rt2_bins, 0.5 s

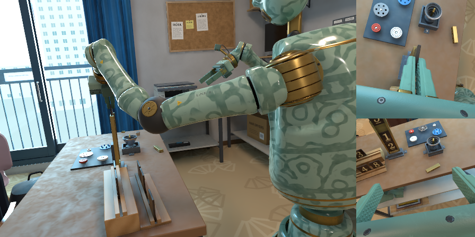R 451 -179 314, 67 50 -54, 59 -81 -1, 110. L 682 170 268, 37 -43 -82, -77 -64 0, 4. Base. Camera 53 816 394, 47 -86 -22, -88 -47 -7

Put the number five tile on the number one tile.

0 128 128 128 128 128 128 0 129 128 118 128 128 128 255 128 128 128
